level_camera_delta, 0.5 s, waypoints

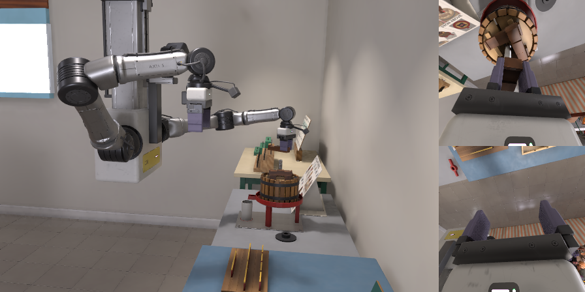R -53 134 1077, 0 100 0, -16 0 -99, 94. L 342 347 1929, 0 100 -1, -68 -1 -73, 29. Base. Camera 749, 0 18 98, 100 -2 0

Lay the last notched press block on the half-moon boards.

R500500500 L534584558501434500490 B500500500
